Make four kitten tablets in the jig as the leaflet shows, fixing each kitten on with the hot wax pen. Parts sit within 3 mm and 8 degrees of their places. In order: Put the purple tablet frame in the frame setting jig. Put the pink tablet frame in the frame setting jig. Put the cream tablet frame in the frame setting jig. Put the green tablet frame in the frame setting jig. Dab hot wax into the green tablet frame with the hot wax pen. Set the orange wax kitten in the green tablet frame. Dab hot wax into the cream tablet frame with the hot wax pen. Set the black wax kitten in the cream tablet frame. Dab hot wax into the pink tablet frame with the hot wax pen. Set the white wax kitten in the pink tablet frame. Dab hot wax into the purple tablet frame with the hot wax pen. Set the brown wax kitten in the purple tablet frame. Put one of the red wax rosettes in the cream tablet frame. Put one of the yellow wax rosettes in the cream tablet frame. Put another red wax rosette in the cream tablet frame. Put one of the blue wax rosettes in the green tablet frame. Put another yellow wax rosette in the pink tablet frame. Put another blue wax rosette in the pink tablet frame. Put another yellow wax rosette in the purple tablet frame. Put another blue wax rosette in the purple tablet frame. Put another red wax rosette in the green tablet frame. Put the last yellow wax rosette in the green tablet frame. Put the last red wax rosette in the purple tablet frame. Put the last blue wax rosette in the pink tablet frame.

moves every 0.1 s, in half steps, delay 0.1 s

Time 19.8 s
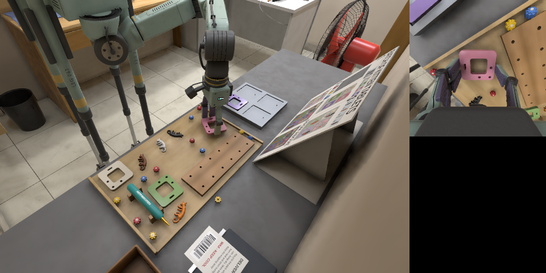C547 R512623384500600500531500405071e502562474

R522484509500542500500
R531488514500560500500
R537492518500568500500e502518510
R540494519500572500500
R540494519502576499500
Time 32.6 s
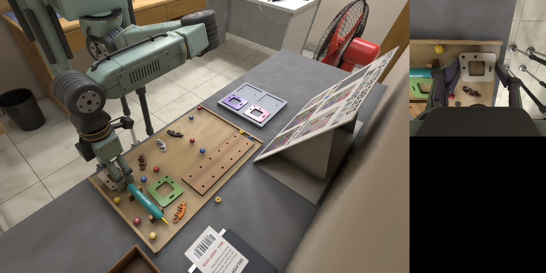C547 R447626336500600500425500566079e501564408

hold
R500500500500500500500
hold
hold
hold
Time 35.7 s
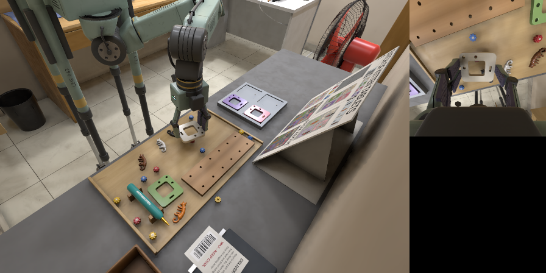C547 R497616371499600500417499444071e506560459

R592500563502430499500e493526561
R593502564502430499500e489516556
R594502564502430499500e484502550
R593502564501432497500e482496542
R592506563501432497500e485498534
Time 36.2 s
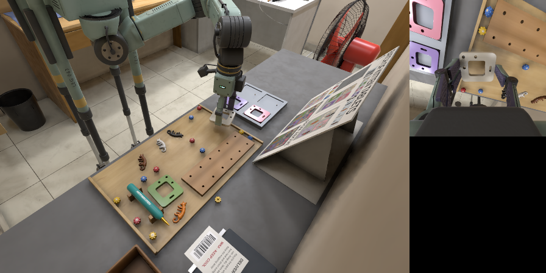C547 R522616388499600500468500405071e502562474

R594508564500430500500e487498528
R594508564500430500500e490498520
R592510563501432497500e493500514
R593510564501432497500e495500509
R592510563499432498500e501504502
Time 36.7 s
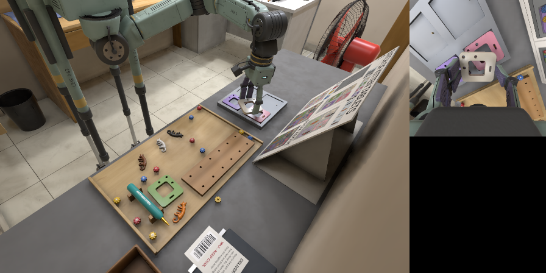C547 R547619405499600500531500405071e500562481

R585512557502436499500e503506496
R575512551502444499500e506508493
R555508536501460497500e506506493
R533506522501476497500e503504496
R516502510501488497500
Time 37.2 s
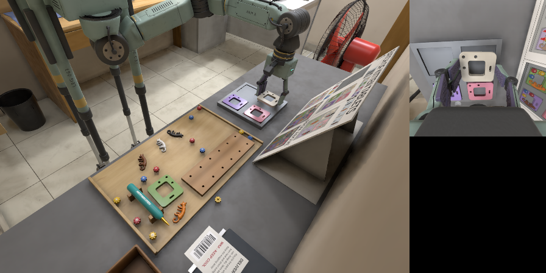C547 R566621418500600500572500431071e501564480

hold
R500500500500500500500
R499500498
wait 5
R500502500
R500504500
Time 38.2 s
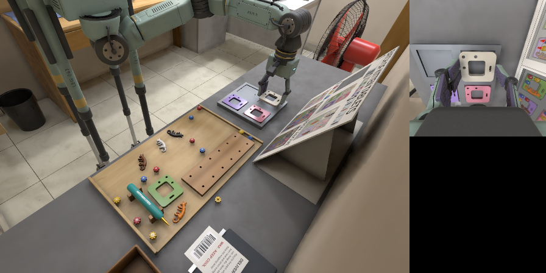C547 R567621419500600500575500433071e501564480

R500506500
R499508498
R499510498
R499512498
R500510500
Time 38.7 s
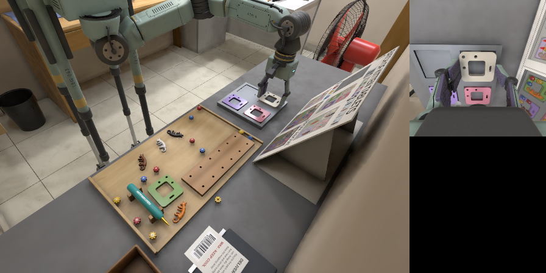C547 R567623418500600500575500433071e501565480

R500508500
R500506500
R500504500
hold
R500502500
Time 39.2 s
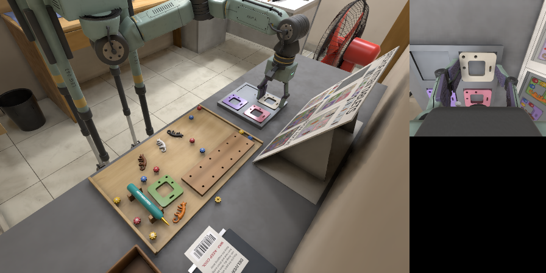C547 R567625418500600500575500433071e501566480

hold
hold
R500502500500500500510
R500502500500500500508
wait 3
R500496500
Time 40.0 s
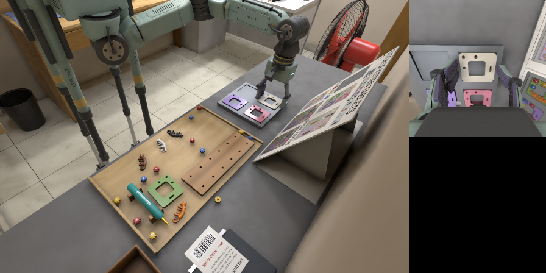C547 R567626418500600500575500433081e501567480

R500492500
R500488500
R496484497500504500500
R490484489500510500500
R477484475500524500497
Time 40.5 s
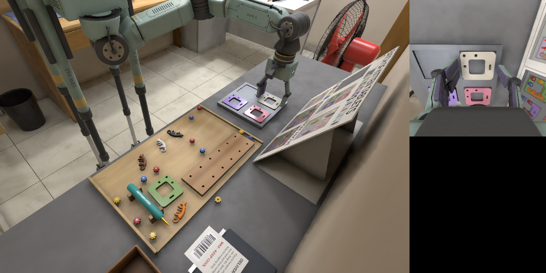C547 R567623418500600500574500433079e501566480

R461484459500542500500e499486494
R447484443500556500500e501486488
R439484432500566500500e504492485
R435486429501570502500e507498481
R435486429501570502500e509498476
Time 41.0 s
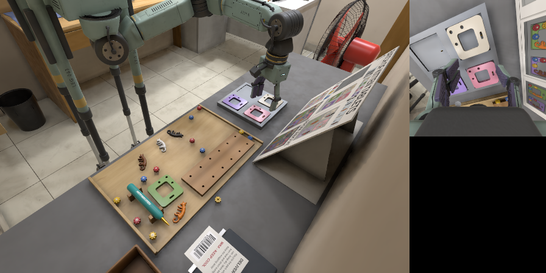C547 R556619406501600500541500409076e501563478

R433486428500572500500e511500472
R435488429498570501500e512502470
R433490428499570503500e514502464
R433494430501570502500e515504457
R435494429500570500500e514506456
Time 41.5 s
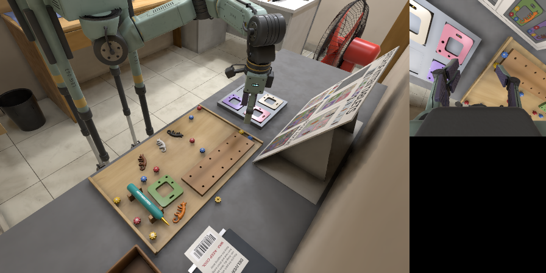C547 R538616387500600500476500403076e504563470

R434494427498570501500e514506451
R434496427498570501500e514508447
R435498429500570500500e515510442
R433502430500570500500e513510439
R433502430500570500500e510510438
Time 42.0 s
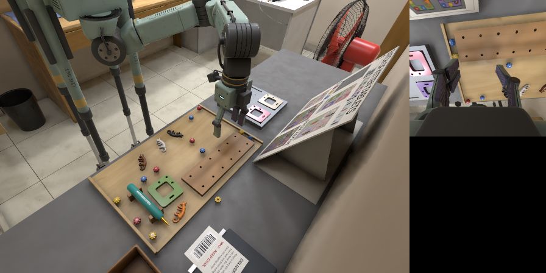C547 R521614368500600500422500438076e508565457

R433504428498572501500e508512432
R434506427501572502500e505512427
R434508427500572500500e502512424
R436510431500568500500e499514428
R433510430498568501500e495516425
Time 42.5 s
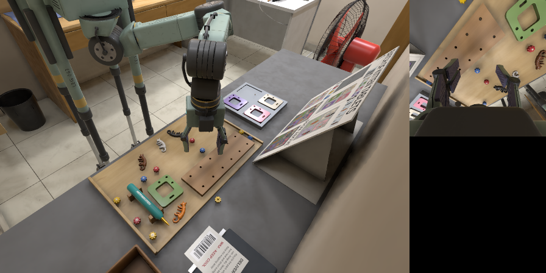C547 R503616349500600501400500500076e510567438

R433510428498570501500e491516420
R437512433498568501500e487512426
R441512437500564500500
R453510447500550500500
R467508463498536501500
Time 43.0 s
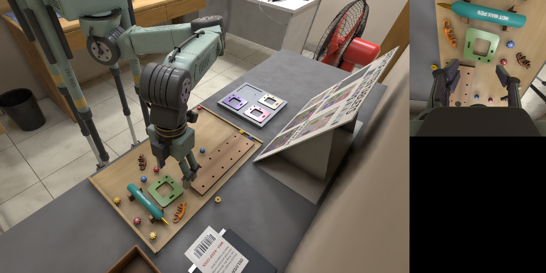C547 R486619331500600501419500559076e507571417

R482504480498520501500
hold
hold
hold
hold
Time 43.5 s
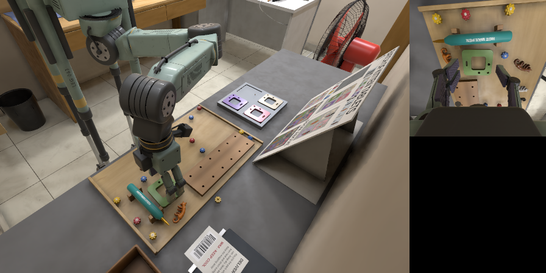C547 R481620325500600500430500572076e505573411

hold
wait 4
R500502500
R500506500
R500510500
R500514500
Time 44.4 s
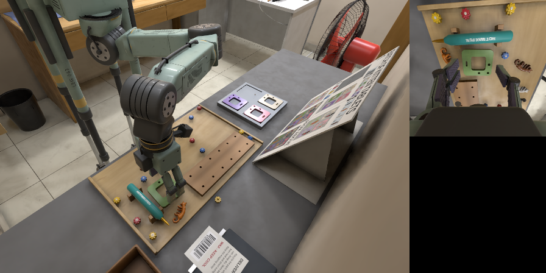C547 R481620325500600500430500572076e505573411

R500518500
R500518500
R500516500e501500502
R500516500
R500512500
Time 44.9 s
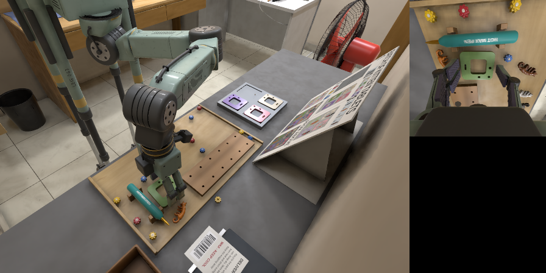C547 R481625325500600500430500572076e506575412

R500508500
hold
hold
R500500500500500500490
hold
hold
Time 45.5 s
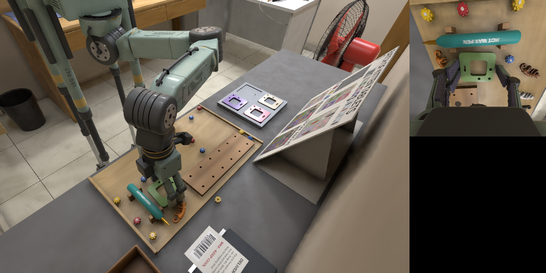C547 R481626326500600500430500572076e506575412

hold
hold
hold
R499500498500500500490
hold
R500500500
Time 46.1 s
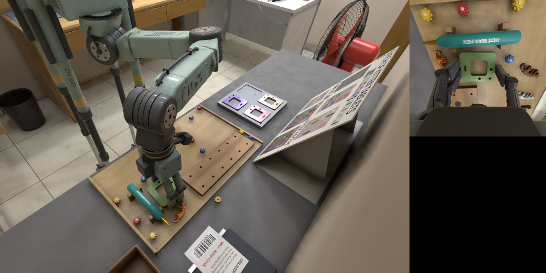C547 R481626325500600500430500572071e506575412

hold
hold
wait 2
R500494500
R500486500
R500474500
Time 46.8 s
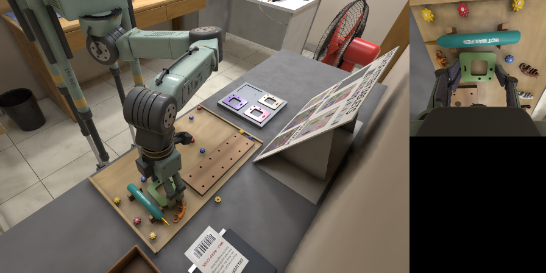C547 R481625325500600500430500572071e506575412

R501466502
R506464508
R514468520
R527476543e512486543
R539482563e518490565
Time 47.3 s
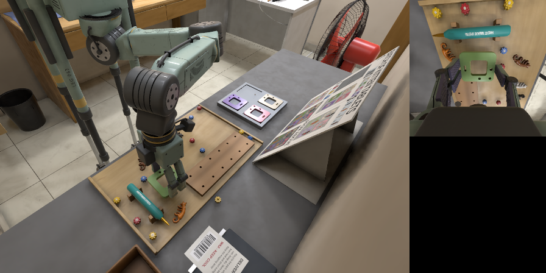C547 R483617328500600500430500572071e506572414

R551486580500498500500e520494584
R555488587e518500589
R556490591e513502593
R559490592502498499500e504486598
R560492593e495474602
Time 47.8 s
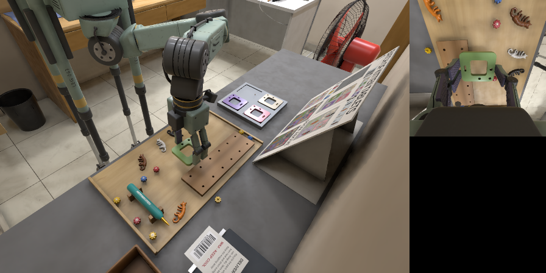C547 R497614350500600499430500571071e510571436

R558494594e492484599
R560498593501498502500e490500596
R559498592e488510587
R559500592e485514585
R556504591502498499500e480506578
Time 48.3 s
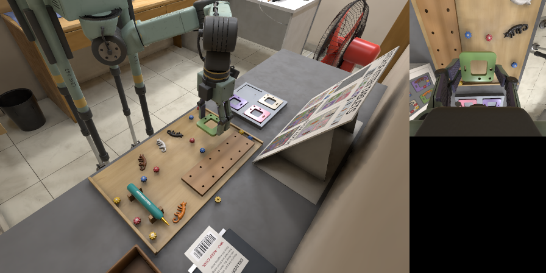C547 R513613375500600499428500570071e508569462

R557506592e470488581
R556506591502498499500e465482576
R558508590e469500570
R560512593500498500500e471514565
R556514591500498500500e474522557
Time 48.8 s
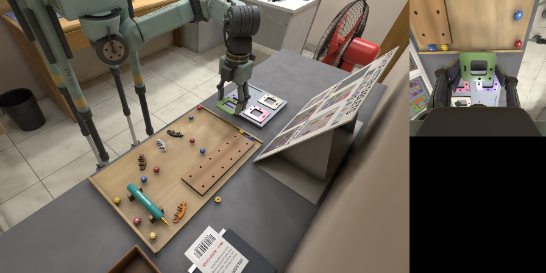C547 R528615400500600500427500569071e501569483

R559516592502498499500e472518553
R558516590502498499500e475518545
R558518590e477520540
R552518582500498500500e477514535
R546516573
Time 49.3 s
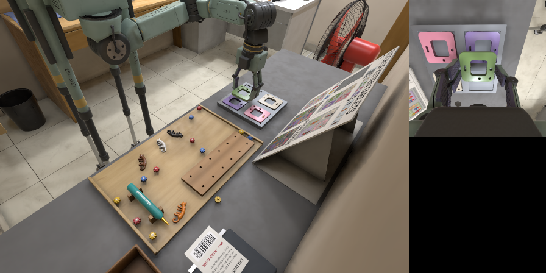C547 R543619424499600500426500568071e494574496

R533510555
R521506534
R510502515
hold
hold
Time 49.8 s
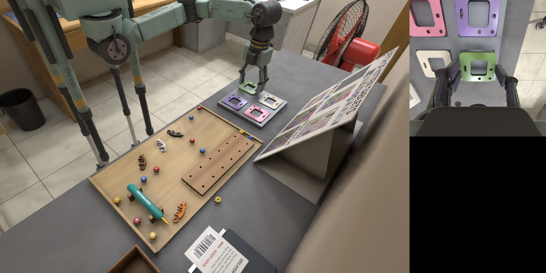C547 R550621434500600500426500567071e491577501

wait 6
R502502499
R502504499
R500508500
R500510500
R500510500
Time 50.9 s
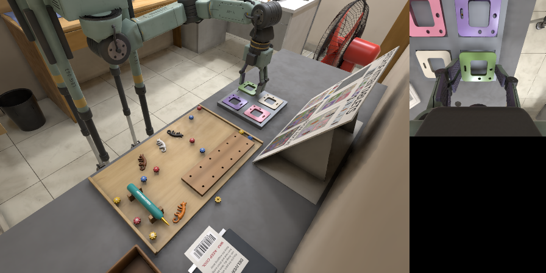C547 R550622434500600500426500567071e491577501

R502512499
R502512499
R500510500
R500506500
R500504500
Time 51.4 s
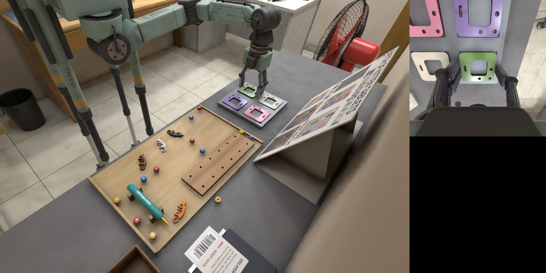C547 R550625434500600500426500567071e491579501

hold
hold
R500502500500500500510
R500502500500500500508
hold
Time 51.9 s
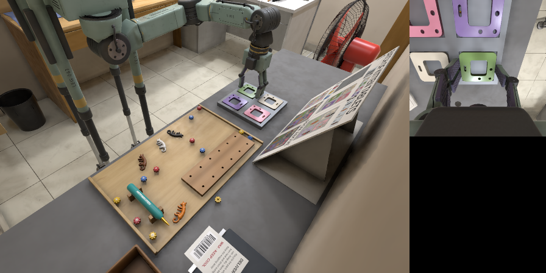C547 R550625434500600500426500567075e491579501

hold
R500498500
R500496500
R500492500
R500488500
R496484495500498500500e499486498
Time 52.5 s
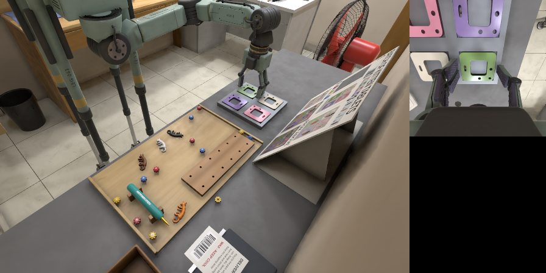C547 R550625434500600500426500567079e491579501

R491484486500496500500e500482496
R478484468500488500460
R465484446500480500460
R452482427500472500460e515480475
R444482414500468500460e519474466
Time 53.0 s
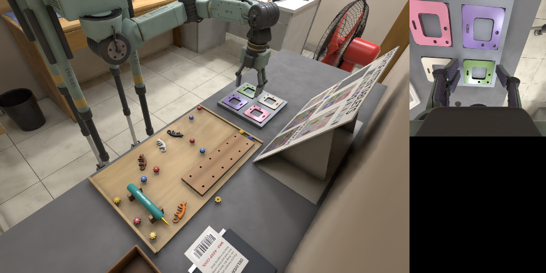C547 R546620428500600500420500560073e492575499

R439484409500466500463e521474461
R439484409500466500500e521472457
R438484408498464501500e522470449
R442486410498466501500e524474444
R439488409498466501500e524474438
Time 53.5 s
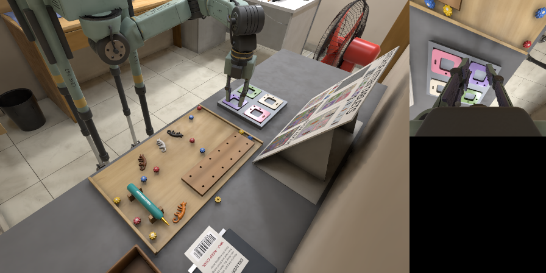C547 R530616404501600500406500533029e498568488

R438490408499464503500e523472432
R439492409500464500500e520472426
R438492408500464500500e517472423
R438494408498466501500
R439496405498464501500e521502415
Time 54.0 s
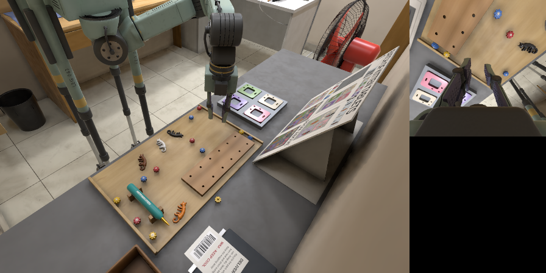C547 R514613380500600501400500501028e504560469

R440500407498464501500e520508411
R438502408498464501500e510496409
R439502409500466500500e506500406
R439502409500466500500e506516402
R438506408498464501500e497510402
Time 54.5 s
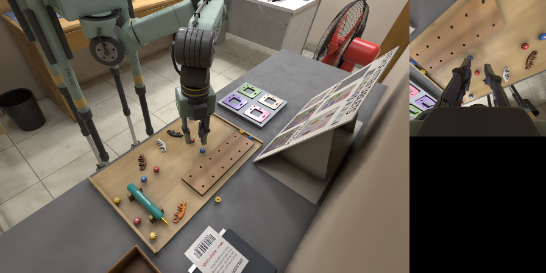C547 R497613355500600501405500469028e507559444

R439506409497464499500e485492408
R438504408497464499500e477488405
R438506408500466500500e472492405
R444508414500468500500e469496411
R445510418497470499500e467500416
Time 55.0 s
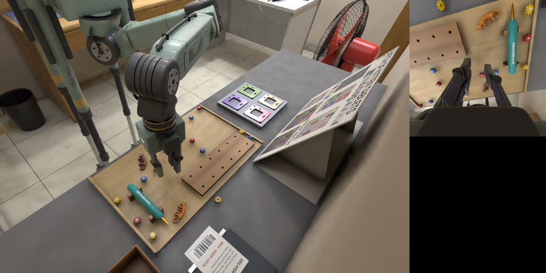C547 R481615330500600501420500440028e503559417

R458510436497476499500e473502438
R471506458498484501500
R484504476498490501500
hold
hold
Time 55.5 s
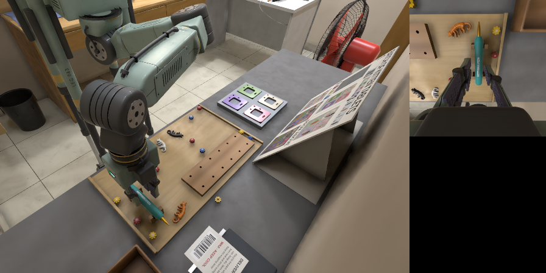C547 R471617315500600501433500426028e496559402

hold
hold
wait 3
R500502500
hold
R500504500
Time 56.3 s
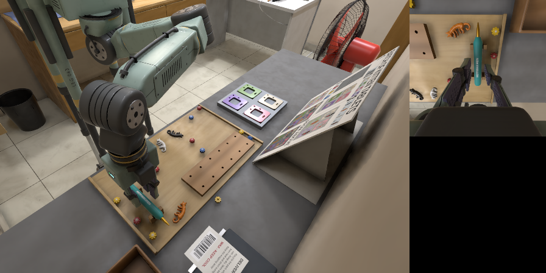C547 R471617315500600500433500426028e497560402

R500506500
R500512500
R500516500
R500520500
R500520500
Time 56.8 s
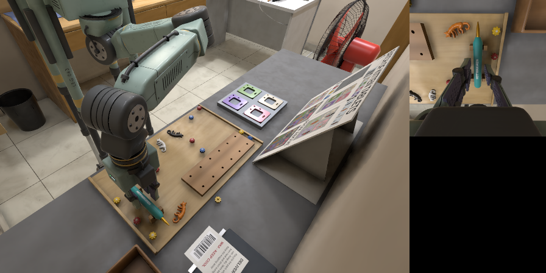C547 R471619315500600500433500426028e497561402

R502516499
R502508499
R500504500
R500502500500500500481
R500500500
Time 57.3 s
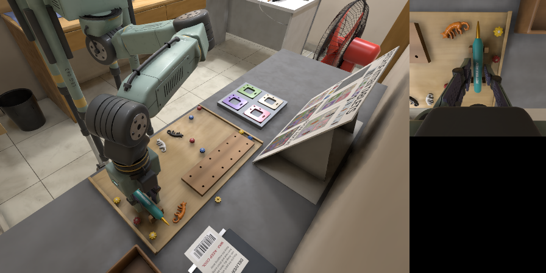C547 R471623315500600500433500426028e498563402

hold
hold
hold
hold
hold
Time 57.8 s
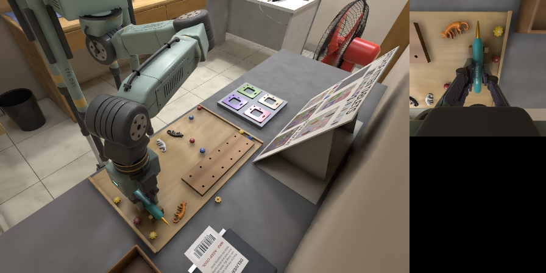C547 R471623315500600500433500426018e498563402

hold
R500496500
R500490500
R500484500
R501478502
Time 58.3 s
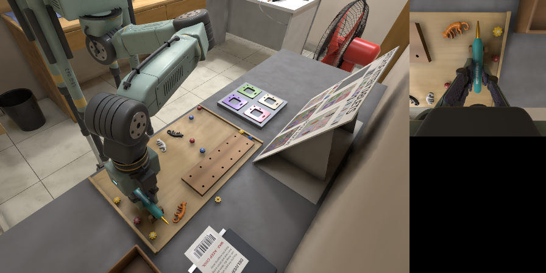C547 R471621315500600500433500426017e497562402

R508476512502504499500e498482510
R516476525504508498500e501478520
R529478548507514497500
R542480569513522494500
R554480585514526493500e519484559
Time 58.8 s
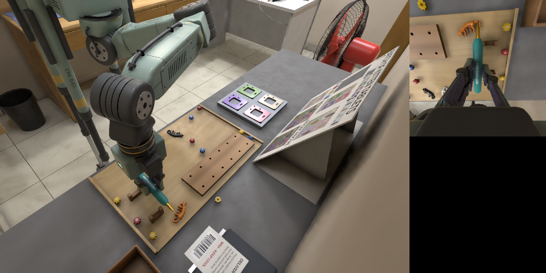C547 R475615323502600503427504431017e498558406

R560480593516530492500e518482567
R562480597517530494500e516482570
R559482596520530495500e512486567
R562484599521530497500e510488568
R562484597521530497500e508490569
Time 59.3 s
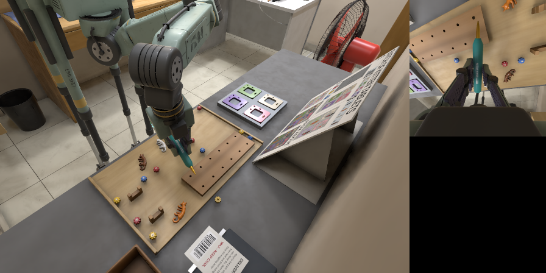C547 R491610348510598516412517455017e503554424

R562486597521530497500e506492568
R562488597521530497500e502492570
R562488599521530499500e500494571
R562490599521530499500e498496570
R562494599522530500500e496498571
